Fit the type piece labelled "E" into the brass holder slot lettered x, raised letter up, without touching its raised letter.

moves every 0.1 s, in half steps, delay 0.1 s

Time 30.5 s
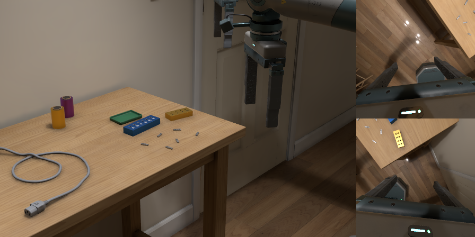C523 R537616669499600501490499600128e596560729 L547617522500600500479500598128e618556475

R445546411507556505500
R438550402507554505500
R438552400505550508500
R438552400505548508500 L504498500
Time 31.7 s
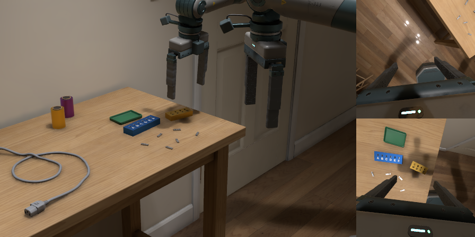C523 R505644621495599512571495570128e570571672 L547618521500600500479500598128e618556474

R448552421503552514500
R464542441503546512500
R479524468501532510500
R493512489501518508500
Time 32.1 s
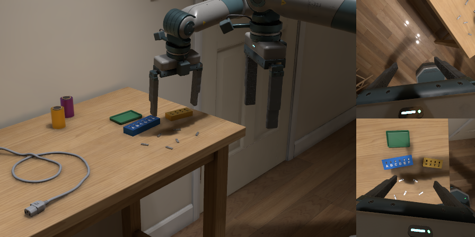C523 R497652609494599515588498548128e570576651 L547618521500600500479500598128e618556474

R498502500
hold
hold
hold
hold
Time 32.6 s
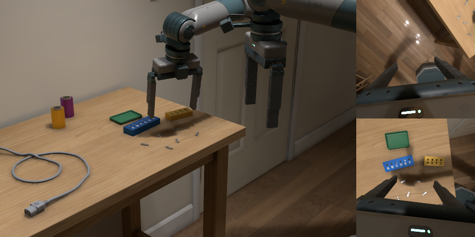C523 R497652609492598516589500545128e570576651 L547618521500600500479500598128e619556474

hold
R504496502
R506496503
hold
R504496504
hold
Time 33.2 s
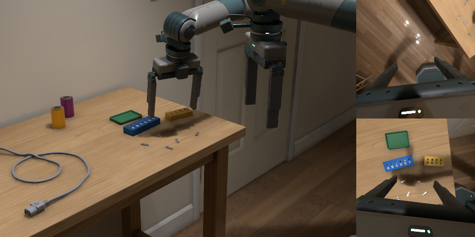C523 R497652609492598516589500545128e570576652 L547618521500600500479500598128e619556474

hold
R502498482505488506460
R500498460509474513460
R497500426516460518460
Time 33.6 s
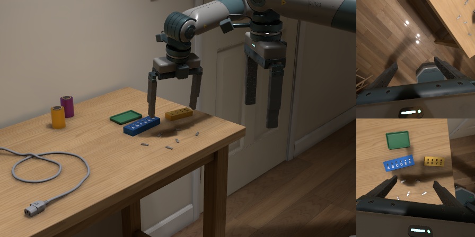C523 R497652607488598517586502550095e570576650 L547618521500600500479500598128e619556474

R494502402522452522460
R492506382526450523460
R492512382528450523476
R494518404526456521500 L502498500
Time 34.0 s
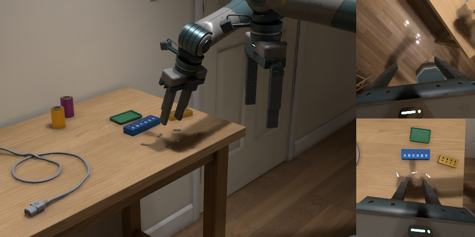C523 R495653589470592525569503572032e572576635 L547618521500600500479500598128e619556474

R498522436522464518500
R499516468513478511500
hold
hold
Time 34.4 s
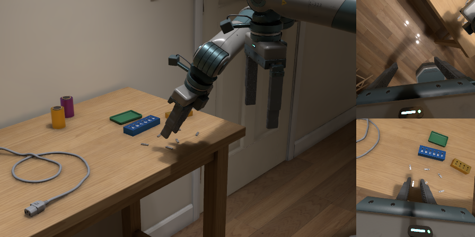C523 R494656580460587528556499583032e575579626 L547618521500600500479500598128e618556474

hold
hold
hold
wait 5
R504498504500500502488
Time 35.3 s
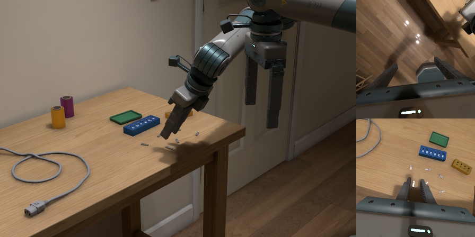C523 R494656580459587528556500583032e575579626 L547618521500600500479500598128e619556474

R502502504
R502506504
R500510502
R500512502
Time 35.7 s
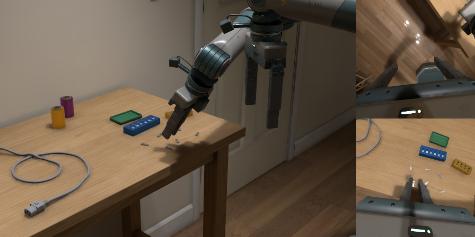C523 R494657580459587528556500583020e575580626 L547618521500600500479500598128e619556474

R500512502500498500500
R500512502
R500512502
R500512502
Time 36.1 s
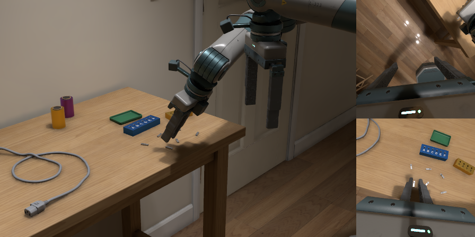C523 R494660580459587528555500583020e575581625 L547618521500600500479500598128e619556474

R500512502500500502500
R500512502
R500512502
R500512504
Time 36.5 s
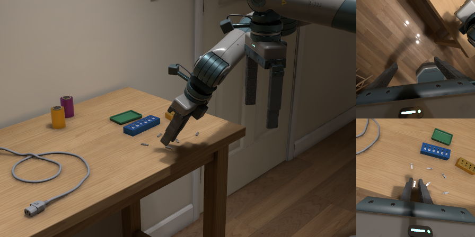C523 R493662580458586528555500583020e576583624 L547618521500600500479500598128e619556474

R500512502
R502512502
R502510502
hold
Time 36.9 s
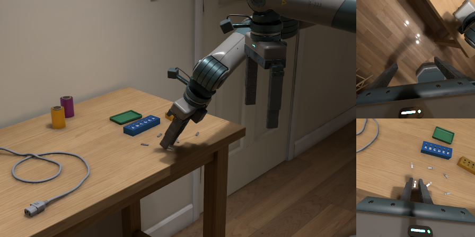C523 R493665580458586528556500583020e577585623 L547618521500600500479500598128e619556474

R502504502
hold
R504504504
R504506504
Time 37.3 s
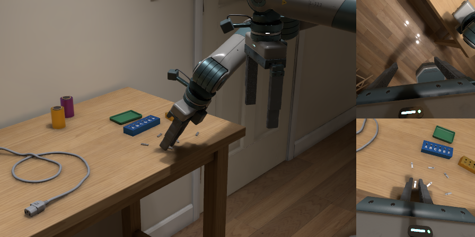C523 R493665580458586528556500583020e577585622 L548617521500600500479500598128e619556474

R502498504
hold
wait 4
R506498501
R506496501498498500495
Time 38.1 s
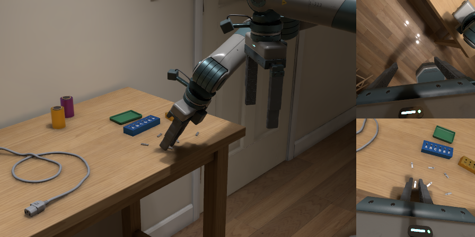C523 R493665580458586528555500583020e577585622 L547618521500600500479500598128e619556474

hold
R506496501498500500495
hold
R504498504500500500497
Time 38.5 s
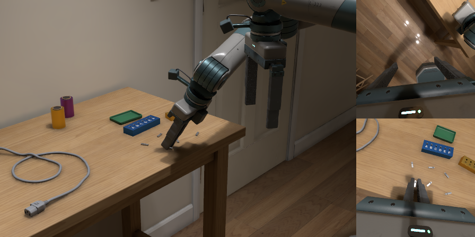C523 R493665579458587527555501583010e576585624 L547618521500600500479500598128e619556474

hold
R502498504500500500497
hold
hold
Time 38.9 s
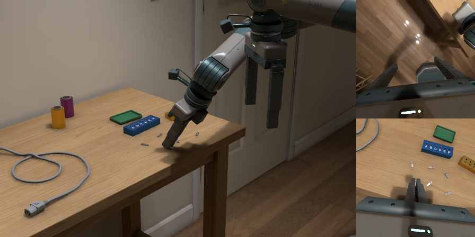C523 R493665579458587527555500583005e576585623 L547618521500600500479500598128e619556474

R504498502500500500505
hold
hold
R502498504
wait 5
R503498506
hold
hold
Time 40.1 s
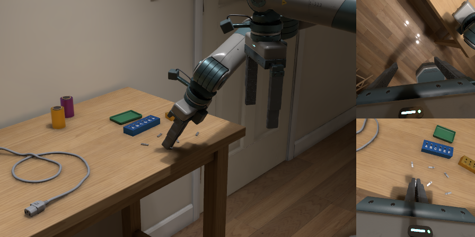C523 R493665579458587527555500583005e576585623 L547618521500600500479500598128e619556474

R504498504
hold
hold
R518486518498510498500
R538474536498522496500
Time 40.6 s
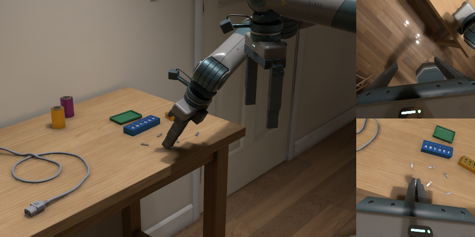C523 R494665580458587528556500583005e576584624 L547618521500600500479500598128e619556474

R563470566496544496500
R587474588495560494500
R601484602498572496500
R609492606500578496500
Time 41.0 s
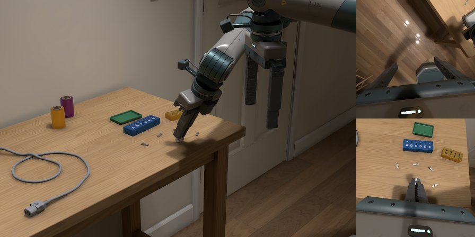C523 R506661592469588536577502563005e572580638 L547618521500600500479500598128e619556474

R611502605504580498500
R607510600506576497500
R586518580506558499500
R560522556506538499500
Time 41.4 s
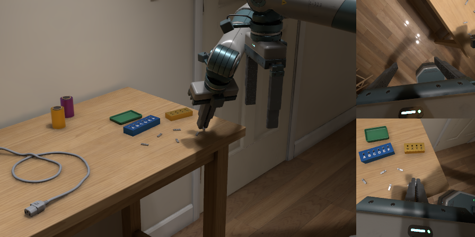C523 R522662608487587547597501526005e570581650 L547618521500600500479500598128e619556474

R535518533
R520512518502510500515
hold
hold
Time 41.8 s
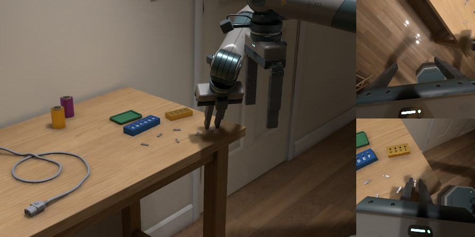C523 R527665612491587549598500517020e570583653 L547618521500600500479500598128e619556474

hold
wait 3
R502496502
R502490502498500500512
R502478500490500497500
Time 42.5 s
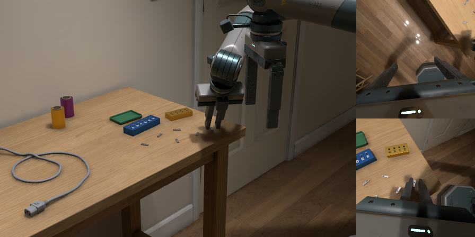C523 R527665612491587549598500517032e570583653 L547618521500600500479500598128e619556474

R502466500478500496500
R502466500457500492500
R502470500438500488500
R502476498424500486500
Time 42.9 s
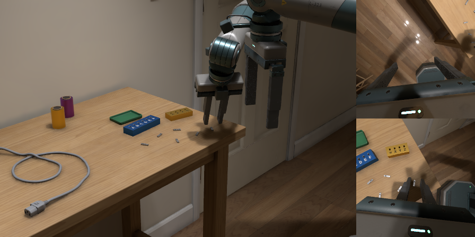C523 R527660612495595531598500517032e570580666 L547618521500600500479500598128e619556474

R502480498418500486500
R504484496418500486500
R504488496418500486500
R503492494418500486500
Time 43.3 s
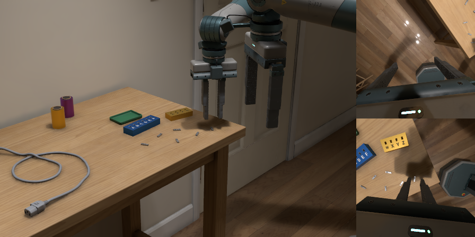C523 R527657611503599486598500518032e575586690 L547617521500600500479500598128e619556474

R502494496416500486500
R502498496416502486500
R500500498416502486500
R502504496416502486500
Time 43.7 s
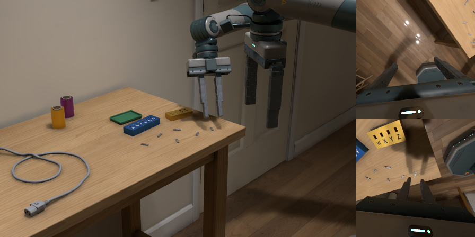C523 R528657610511581442598500518032e585598706 L547617521500600500479500598128e619556474

R500508498418500486500
R500512498431502489500
R500512500447502491500
R502508498467502495500
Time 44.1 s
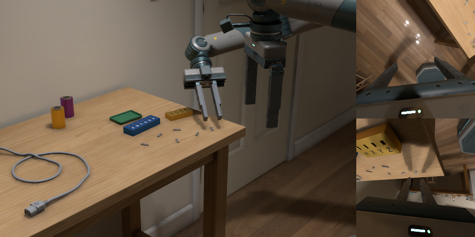C523 R527659610515550415599500517032e592614708 L547618521500600500479500598128e618556474

hold
hold
hold
R502498500
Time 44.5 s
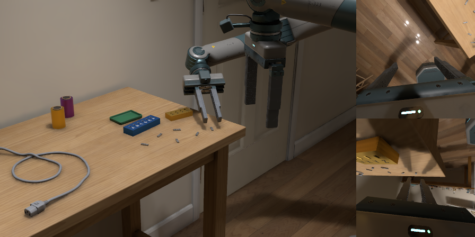C523 R527659610515544412599500517032e593617707 L547618521500600500479500598128e618556474

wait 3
R504498496
hold
hold
R502498498
hold
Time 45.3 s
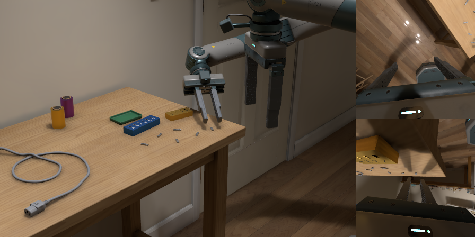C523 R527660610515544412599500517032e593617707 L547617521500600500479500598128e618556474

hold
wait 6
R502498500500500500495
R502500500
R502504500502498500495
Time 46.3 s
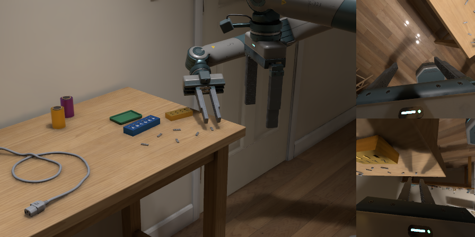C523 R527660610515544412599500517027e593617706 L547617521500600500479500598128e618556474

R502508502
R500510502
R500510502
R500510500
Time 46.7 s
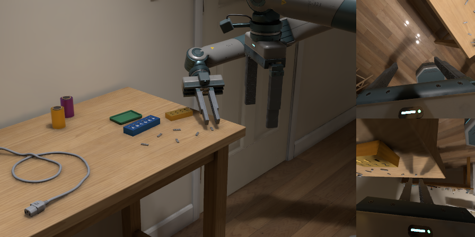C523 R527661610516545412598500518022e593617705 L547618521500600500479500598128e618556474

R500508502
R502508500500500502497
R502506500
R504506498
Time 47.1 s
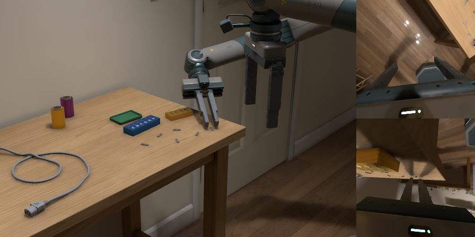C523 R527663610516545412598500518019e593618705 L547618521500600500479500598128e618556474

R502504496
R504504496
R501504494
R504504496
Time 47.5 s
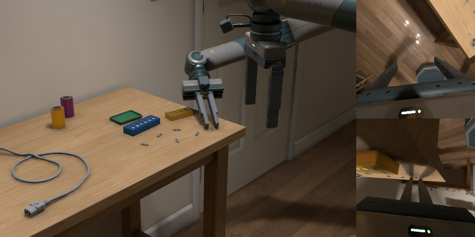C523 R527664609516545412598500518019e593619704 L547618521500600500479500598128e618556474

R504504496
R502498500
hold
hold
hold
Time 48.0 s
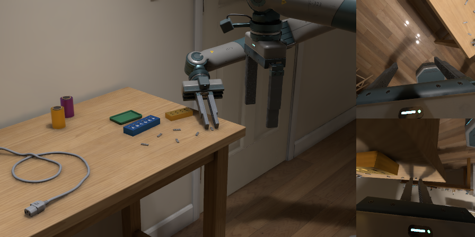C523 R527664609516545412598500518019e593619704 L547618521500600500479500598128e618556474

hold
hold
R502496500500500500500
R502494502
R502494502500498498500
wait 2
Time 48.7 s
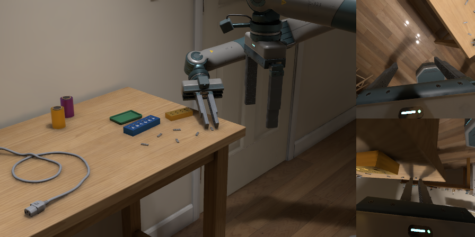C523 R527664610517545412598500519019e592618704 L547617521500600500479500598128e618556474

hold
hold
R502498500500500502495
hold
R502498500500500500496
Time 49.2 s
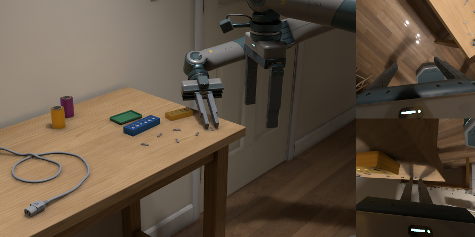C523 R527664610517545412598500519014e592618704 L547617521500600500479500598128e618556474

hold
R502498500500500500497
hold
R504496498500500500497
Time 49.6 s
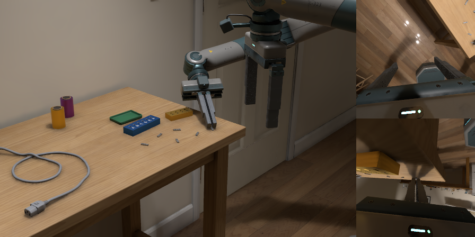C523 R527664610517545412598500519005e592618703 L547617521500600500479500598128e618556474

hold
hold
R502498500500500500505
hold
hold
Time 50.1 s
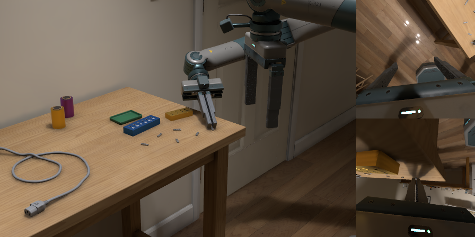C523 R527664610517545412598499519005e592618703 L547618521500600500479500598128e618556474

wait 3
R498478504501498510500
R493460509504496520500
R486448520508490541500
R483450526514482559500
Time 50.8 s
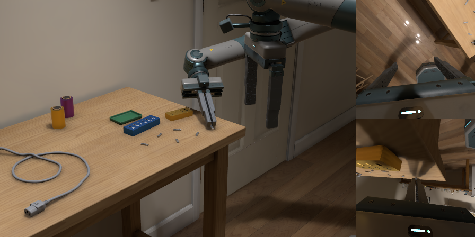C523 R526660610515547413598506520005e592616706 L547618521500600500479500598128e618556474

R477458530517476573500
R473464533522472576500
R469472533524468576500
R469478533526466574500
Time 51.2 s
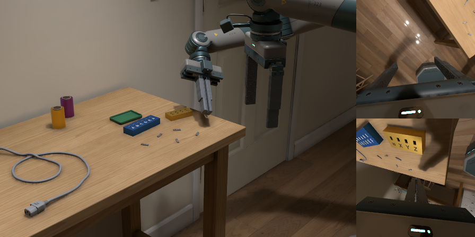C523 R522654616505560420584540535005e593609712 L547617521500600500479500598128e618556474

R469482535529464571500
R470486537531462569500
R468486537535460567500
R468490537537458565500
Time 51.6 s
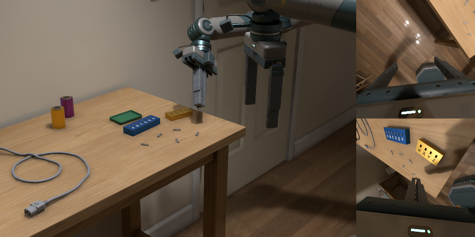C523 R516651622493572431552562559005e592604715 L547618521500600500479500598128e618556474

R467492535538456562500
R467496535540454558500
R467496535542452556500
R469500535546450554500
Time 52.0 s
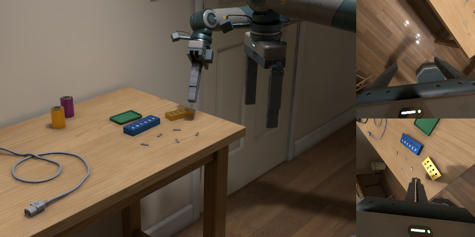C523 R510650628482581444511558581005e591599716 L547617521500600500479500598128e618556474

R469502533547450551500
R471506531549448547500
R473510529551448543500
R477512526550448539500
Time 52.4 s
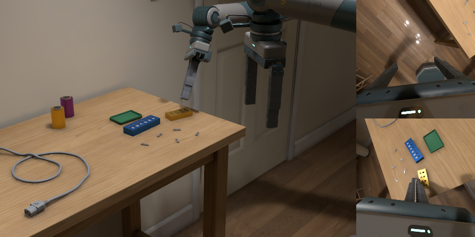C523 R505651634471587460471532590005e589595715 L547617521500600500479500598128e618556474

R482514520543458532500
R489516513534468523500
R497512506519482512500
hold
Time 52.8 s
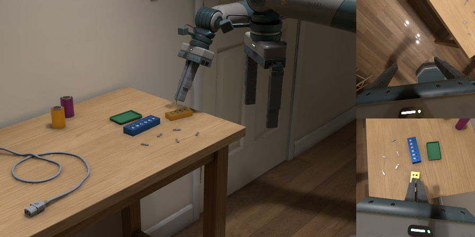C523 R502654637464589474447503585005e588594714 L547618521500600500479500598128e618556474

R502500500502498502500
R502498500
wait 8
R502502498
R502504498502502500500
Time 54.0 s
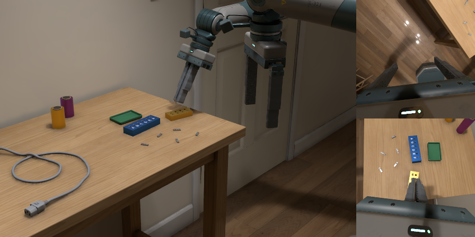C523 R501655637463589475445500584005e588594713 L547617521500600500479500598128e618556474

R504508498
R504506498
R502506500
R502506500
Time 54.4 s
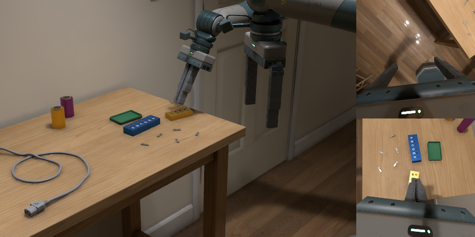C523 R501656637463590476446500584005e587595713 L547618521500600500479500598128e618556474

R502506500
R502508500
R502506500
R502508500
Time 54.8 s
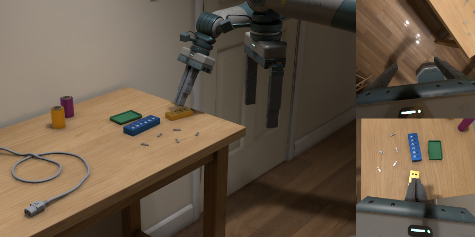C523 R501658637463590476446500584005e587595713 L547617521500600500479500598128e618556474

R502506500
R502508500
R502506500
R504508498
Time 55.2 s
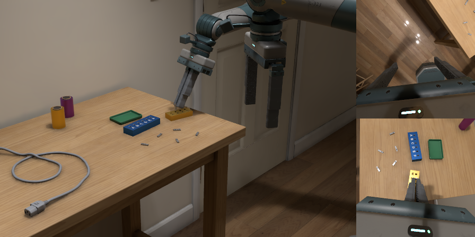C523 R501659637463590476446500584005e588596713 L547617521500600500479500598128e618556474

R504506498
R502508500
R502506500
R502506500
